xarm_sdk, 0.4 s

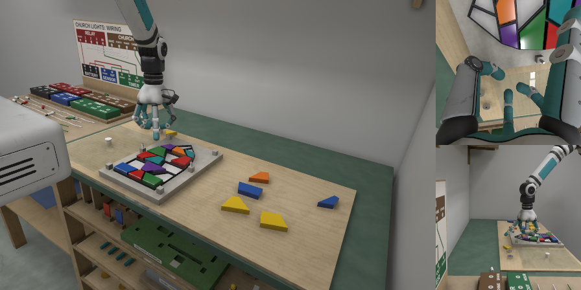R 594 205 83, -5 -3 -100, -50 86 0, 30, tips 0 -23 133, 111 -36 131, 13 18 132, -14 19 132, -112 -36 130. Base. Camera 20 -423 438, 75 49 -44, 57 -82 5
arm.set_servo_cartesian([593.8, 205.0, 82.9, -180.0, -3.6, -149.8])
arm.set_gripper_position(161)
arm.move_thumb(0.0, -23.1, 132.7)
arm.move_index(110.7, -36.0, 131.2)
arm.move_middle(13.5, 18.3, 132.1)
arm.move_ring(-13.6, 18.6, 132.2)
arm.move_little(-111.8, -36.2, 130.2)
base.move(0.0, 0.0, 0.0)

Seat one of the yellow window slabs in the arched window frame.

arm.set_servo_cartesian([689.5, 237.8, 60.9, -180.2, -2.7, -182.0])
arm.set_gripper_position(163)
arm.move_thumb(0.0, -23.5, 132.2)
arm.move_index(113.2, -36.8, 128.7)
arm.move_middle(13.0, 18.2, 132.0)
arm.move_ring(-13.4, 18.5, 131.9)
arm.move_little(-113.0, -36.5, 129.0)
